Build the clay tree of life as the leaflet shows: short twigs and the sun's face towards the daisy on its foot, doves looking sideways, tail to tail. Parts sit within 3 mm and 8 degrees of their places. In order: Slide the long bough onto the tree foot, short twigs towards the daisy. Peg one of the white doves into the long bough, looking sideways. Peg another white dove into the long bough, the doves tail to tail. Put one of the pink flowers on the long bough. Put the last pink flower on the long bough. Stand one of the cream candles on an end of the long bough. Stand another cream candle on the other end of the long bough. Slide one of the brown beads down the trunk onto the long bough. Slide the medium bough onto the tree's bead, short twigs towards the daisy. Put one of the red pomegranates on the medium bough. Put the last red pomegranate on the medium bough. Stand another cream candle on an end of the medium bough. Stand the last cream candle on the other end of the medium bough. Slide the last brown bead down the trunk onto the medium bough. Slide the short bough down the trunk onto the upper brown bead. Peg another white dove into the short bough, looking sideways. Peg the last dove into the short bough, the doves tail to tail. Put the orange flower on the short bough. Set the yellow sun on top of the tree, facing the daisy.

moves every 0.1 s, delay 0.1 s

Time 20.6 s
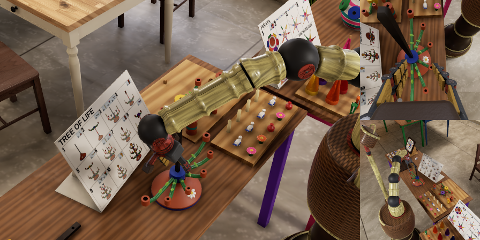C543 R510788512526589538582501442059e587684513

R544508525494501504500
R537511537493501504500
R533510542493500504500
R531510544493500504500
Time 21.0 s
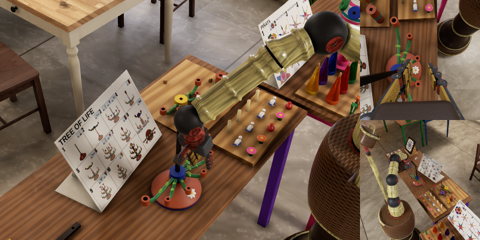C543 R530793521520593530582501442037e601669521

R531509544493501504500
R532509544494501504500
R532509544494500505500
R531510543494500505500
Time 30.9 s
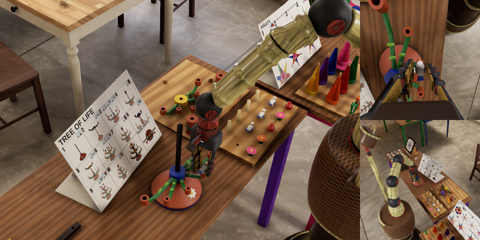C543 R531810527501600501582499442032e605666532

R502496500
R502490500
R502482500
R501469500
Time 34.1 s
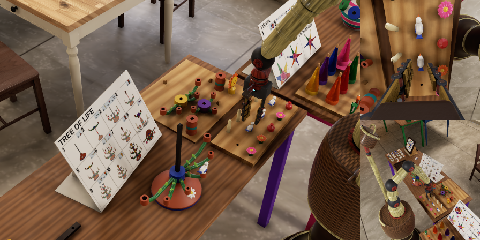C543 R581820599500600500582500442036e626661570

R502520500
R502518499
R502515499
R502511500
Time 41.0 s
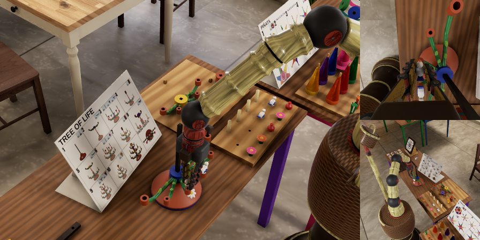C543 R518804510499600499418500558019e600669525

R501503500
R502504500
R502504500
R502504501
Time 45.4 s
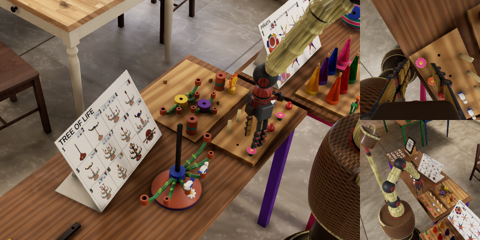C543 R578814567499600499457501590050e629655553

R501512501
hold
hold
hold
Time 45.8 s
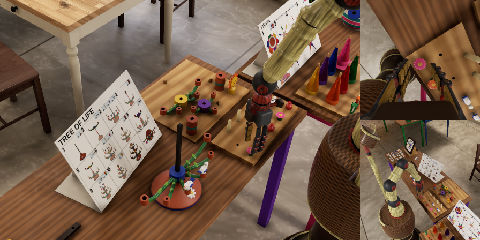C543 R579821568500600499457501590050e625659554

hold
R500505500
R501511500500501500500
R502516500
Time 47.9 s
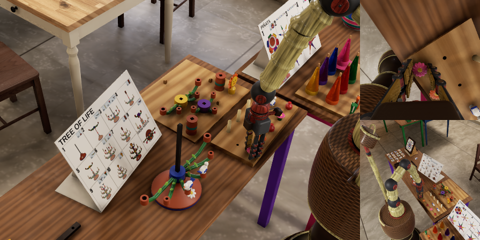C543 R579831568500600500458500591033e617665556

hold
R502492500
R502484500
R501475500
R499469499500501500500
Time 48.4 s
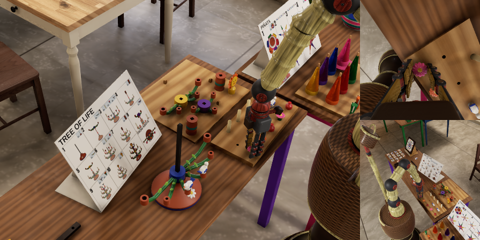C543 R579828568500600500458500591033e620663556

R492468495500507499500
R482469491500514499500
R470472485500522500500
R462473481500528500500
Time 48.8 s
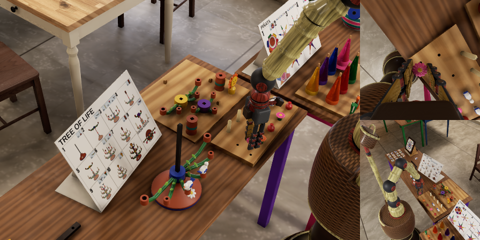C543 R575815566500600500468500595033e626656552

R460473479499531500500
R459472479499532501500
R460471479499532501500
R460472480499531501500
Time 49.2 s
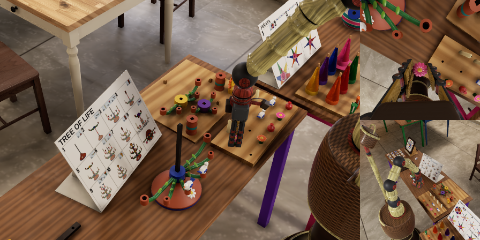C543 R557804557500600501513499599033e624654546

R464475482500529501500
R470480484500524501500
R480493489499516501500
R489506494499509501500
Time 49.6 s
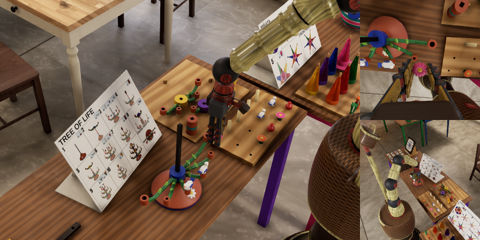C543 R541794549500600501553499585033e620654542

R497514498500504501500
R500514500
R502509500500500500500
hold
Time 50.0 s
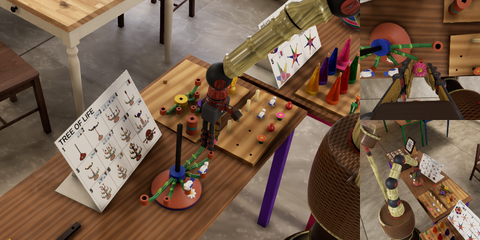C543 R538799547500600501560499580033e615658542

hold
hold
R502498500
R502499500
R503501500
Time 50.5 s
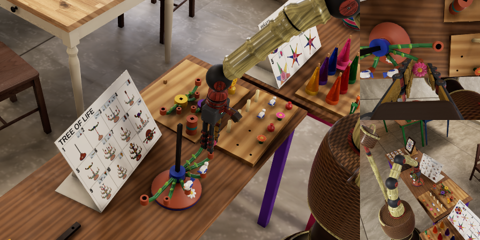C543 R538800547500600501560499580033e614658542

R504502500
R504502499
R503503499
R502503500
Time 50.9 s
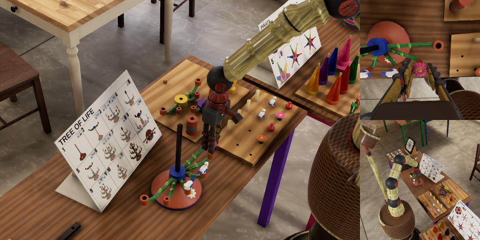C543 R539801547500600501560499580033e614658542

R501503500500500501500
R501503500
R502503500
R502503500
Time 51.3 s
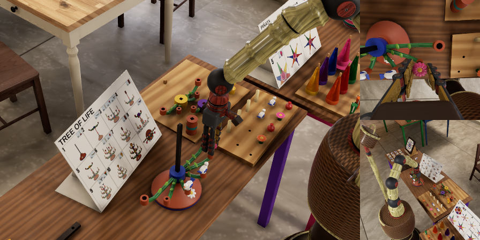C543 R539803547499600501560500580033e613659542

R502503500
R502504500
R501503500
R501502500
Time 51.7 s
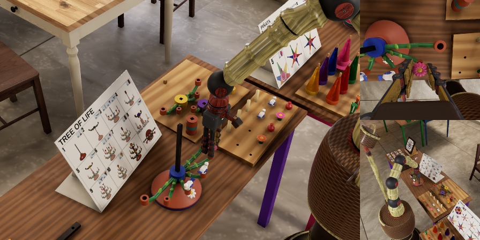C543 R539806547499600501560500580033e612660542

hold
hold
hold
R502498500500500500514
hold
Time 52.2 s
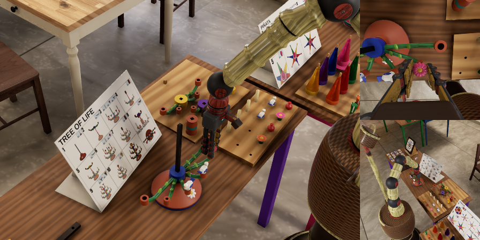C543 R539806547499600501560500580033e612661542

hold
hold
hold
hold
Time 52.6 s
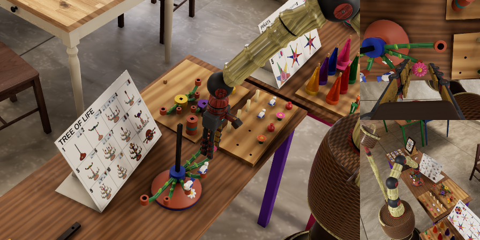C543 R539806547499600501560500580047e612661542

R501494500
R501487500
R502476500
R503465500
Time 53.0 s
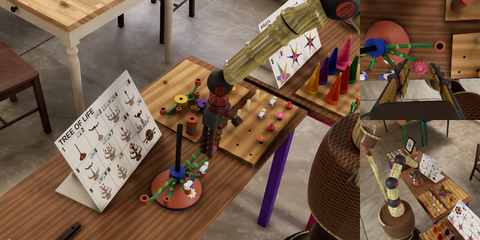C543 R539803547499600501560500580047e613660542

R507465504500500500503
R515477512
R524492522
R532502530
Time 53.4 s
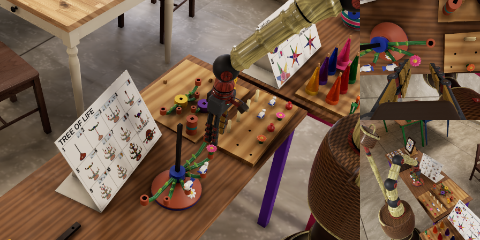C543 R543792551499600501560500580047e621653543

R539508534
R541509536
R541509536501499500500
R540510536
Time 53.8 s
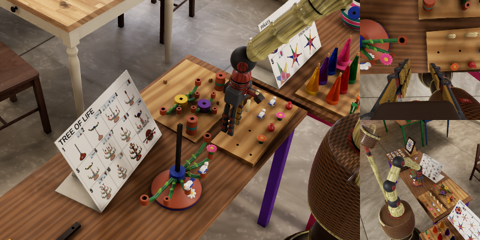C543 R559795566499600500560501580048e629650548

R540510536501499499500
R540510536
R540510536
R541509537
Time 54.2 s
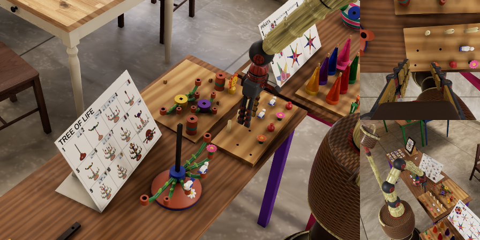C543 R576800582499600500559501581050e636650555

R541509537501499499500
R541510536
R540510537
R540510537
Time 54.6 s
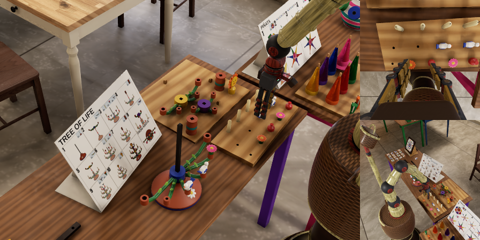C543 R593805598499600499558501581050e641650562

R540510536
R539510535501499499500
R533513529
R523520520
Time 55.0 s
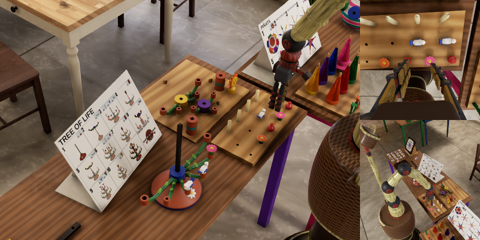C543 R609810613499600499558501582050e646652571

R513523511
R505521504
R501513501
R500505499
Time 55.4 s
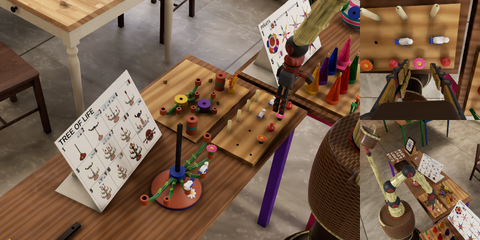C543 R614820617500600499558501582050e644657579

hold
hold
hold
R502505499
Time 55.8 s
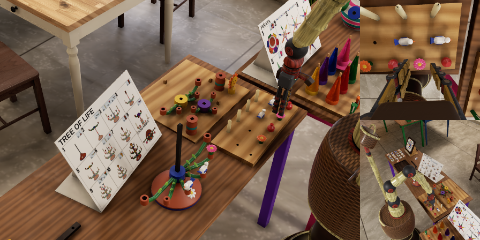C543 R614820617500600500557500582050e643658580

R503512498
R503517498
R502519499
R502517499
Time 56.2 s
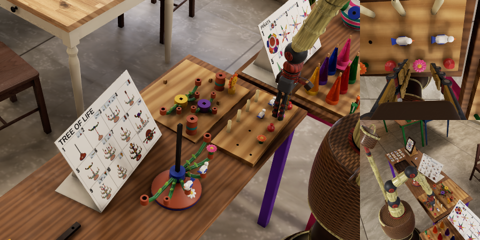C543 R614827617500600500558500582050e641661582

R501511500
R501504500
hold
hold
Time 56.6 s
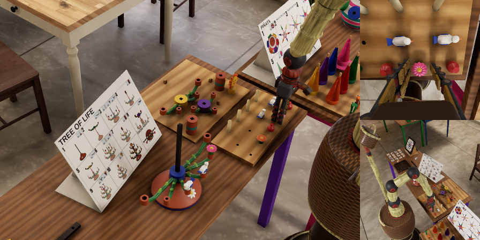C543 R614831617500600500558500582050e638665586

R501499499500500500476
hold
hold
R501498500
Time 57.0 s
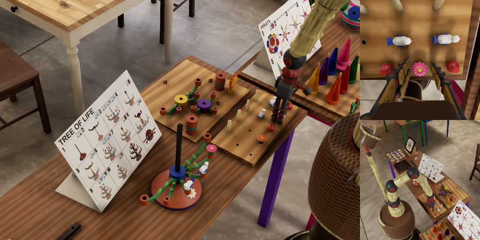C543 R614831616500600500557500582050e638665586

hold
hold
hold
hold
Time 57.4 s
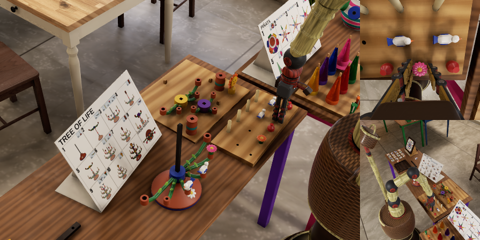C543 R614831617500600500558500582034e638665586

hold
hold
R501499500500500500492
hold
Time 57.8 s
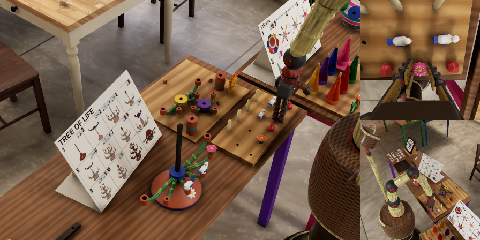C543 R614831617500600500557500582033e638665586

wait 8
R501493499
R501485499
R501476500
R500468499
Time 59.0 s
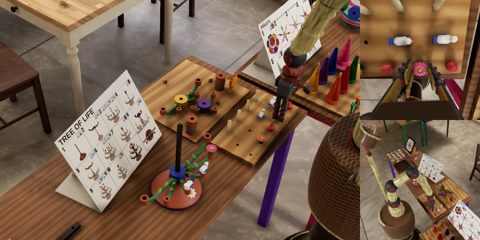C543 R614828616500600500558500582033e639663584

R497460497
R493456492
R483463481
R473474471
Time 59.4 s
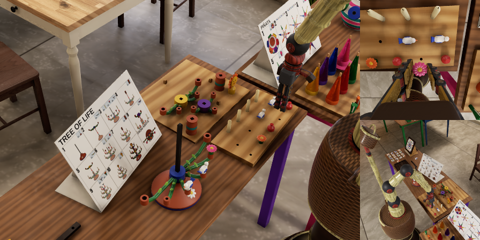C543 R613813615500600501558499582033e646653573

R467482465
R464486463
R464487461
R464487461499501501500
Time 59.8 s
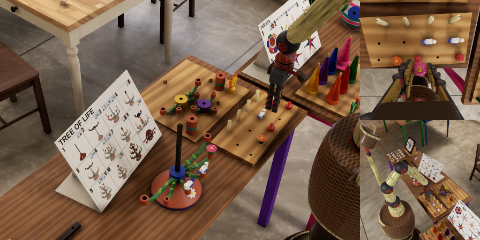C543 R599804601501600501558498582033e645649563

R465486461
R465487461
R464488462
R464488462
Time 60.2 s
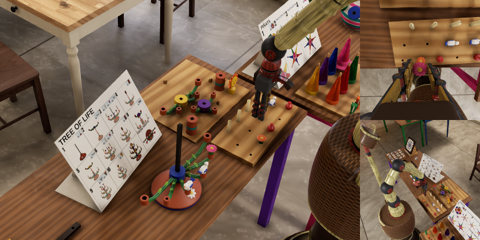C543 R584798584501600502558498581033e642647555

R464489461
R464490461
R464491461499500500500
R464492460
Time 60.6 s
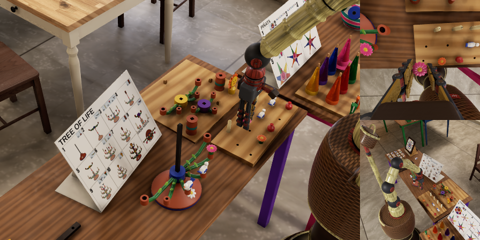C543 R568794568501600502558498581033e636648549

R464493460
R464493461499501501500
R464495461
R464496460
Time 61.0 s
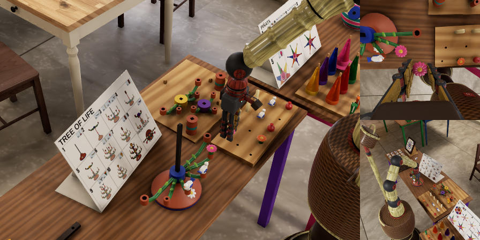C543 R552791551502600502559497581033e627650543

R464496460
R464497461
R464498461500500500500
R464499460
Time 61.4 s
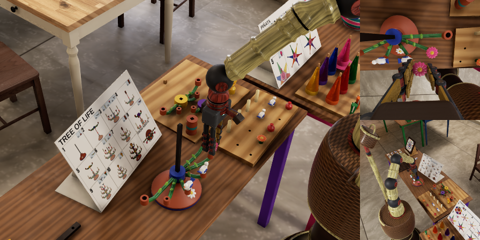C543 R536790533502600502559497580033e617655536

R464500460
R465499461
R465499462
R465499462
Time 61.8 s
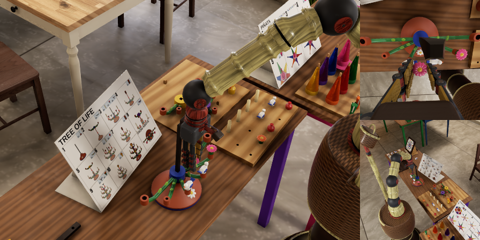C543 R519790516502600503559496580033e605663528

R467500463
R470502467500501501500
R480511478
R490520488499500501500
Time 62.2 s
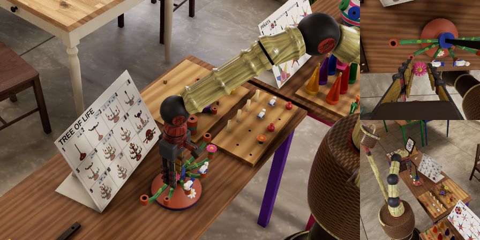C543 R504791500502600503560496580033e594673519

R498521496
R501515500
R502507501
hold
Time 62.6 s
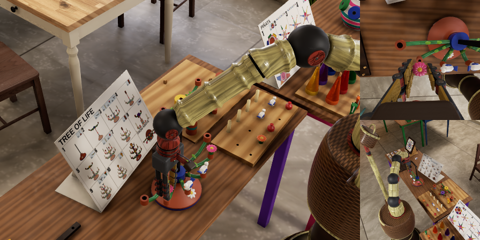C543 R501799497502600503560497580033e590679517

hold
hold
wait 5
R501499501
R500501502
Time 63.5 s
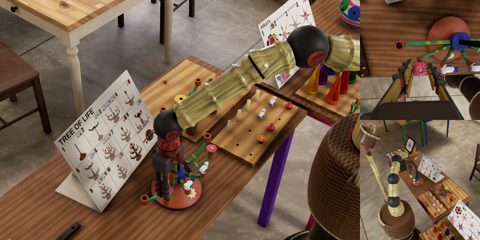C543 R501800497502600502560497580033e590680517

R500503502
R501503501
R502503500
R502503500
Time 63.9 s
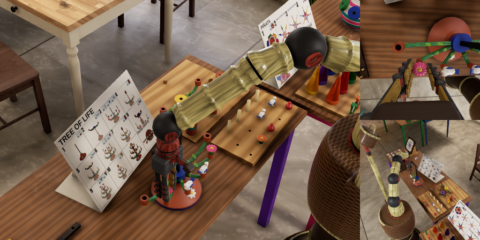C543 R500802498502600502560497580033e589681518

R502504501
R502504501
R502505502
R502506502
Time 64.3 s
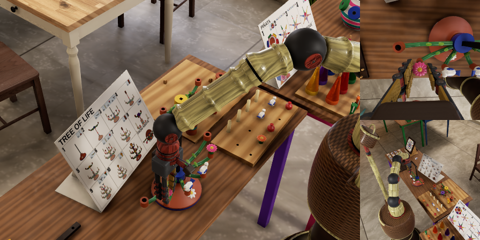C543 R500804497501600502560498580033e589682517

R501498500500500500500
R501494500
hold
hold
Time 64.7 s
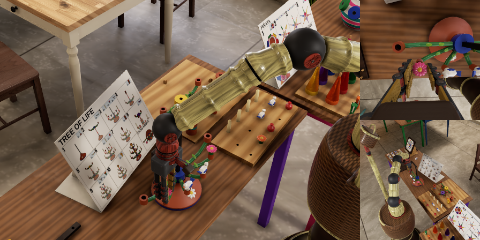C543 R500804498502600502560498580033e589682518

hold
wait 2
R502498500
R503499501501500500500
R502500501
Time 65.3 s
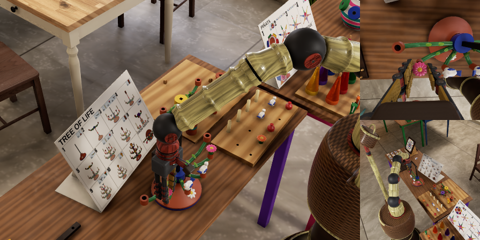C543 R500804498502600502560498580033e589682518

R502502501
R502503501
R502503501
R502502501
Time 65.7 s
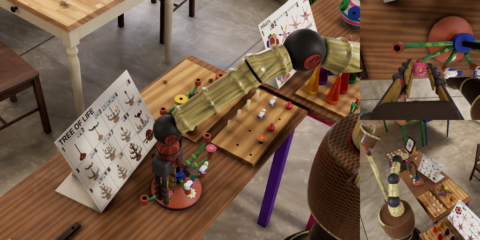C543 R501805498502600502560497580033e588682517

hold
hold
R502499501500500500514
hold
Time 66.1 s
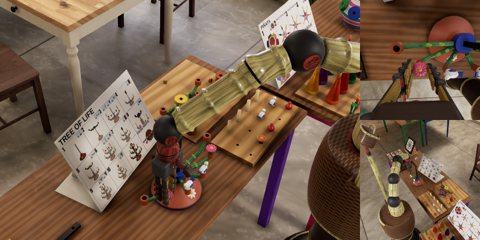C543 R500806498501600502560497580033e588683517

hold
hold
hold
hold
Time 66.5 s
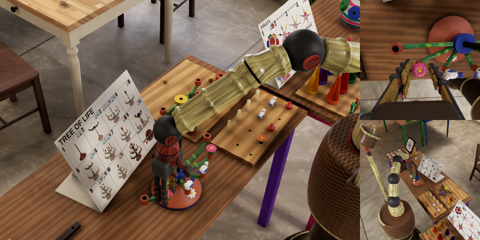C543 R501807498502600502560497580046e588683518

R502497499
R502493499
R501486500
R501474500
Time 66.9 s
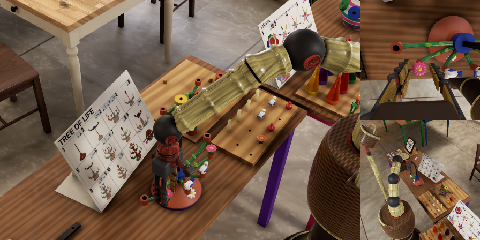C543 R501805498502600502560497580047e588682517

R502463500500500501484
R507464504
R516475512
R525488522
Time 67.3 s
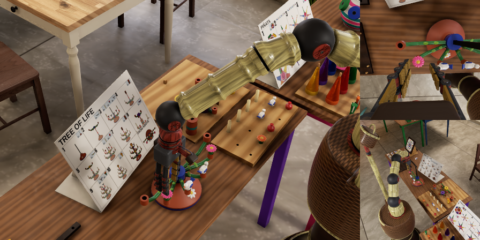C543 R502792499500600502560498580047e593675519

R533496530
R538501535
R539501537
R537501538
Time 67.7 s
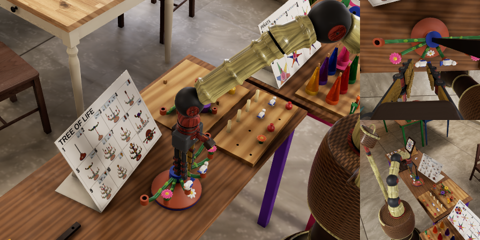C543 R516791513500600502560498580031e602666525

R534502540500499499500
R531502542
R529502544
R526501546501500500500
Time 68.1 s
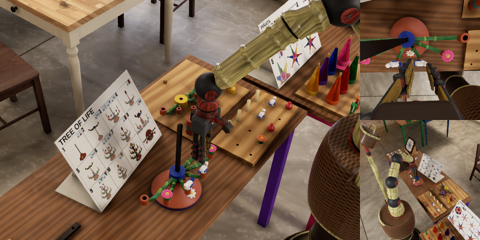C543 R530793531501600501559499581031e611659534

R525502547
R523501547
R523501547
R523502547500499500500
